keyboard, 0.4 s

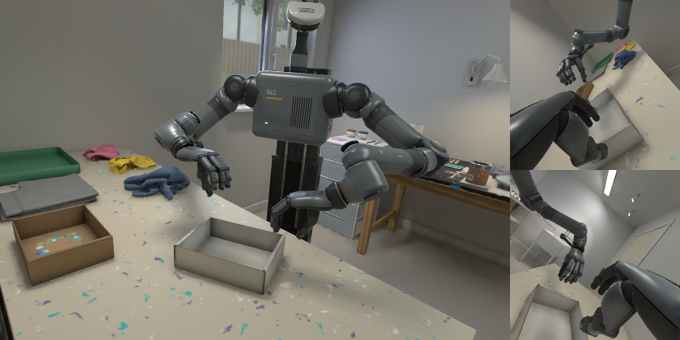R -82 289 730, 41 82 -39, 60 -57 -56, 52, tips 17 13 124, 27 81 125, 6 81 125, -16 81 121. L 112 362 667, -29 96 6, 91 29 -28, 41, tips 16 -18 123, 26 -76 124, 6 -76 124, -15 -76 121. Base. Camera 482, 2 31 95, 100 -7 0

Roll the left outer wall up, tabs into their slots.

L> d26 r25 i3 q6 j11 z11 thumb 0 4 0 index 1 -4 0 middle 0 -6 0 ring -1 -5 0
